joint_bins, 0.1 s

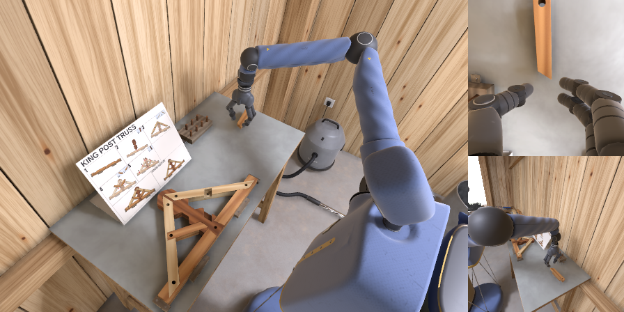R joints 126 46 -130 99 -74 22 -54, 778 -400 87, -1 1 -100, -98 -21 0, 43, tips 0 -33 177, 15 32 178, -15 32 178. Torso joints 646. Base. Camera 192 523 1024, 36 -56 -74, -78 -62 10

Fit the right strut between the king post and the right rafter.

129 129 124 120 128 131 114 72 128 128 128 128 128 128 128 128 128 126 128 128 128
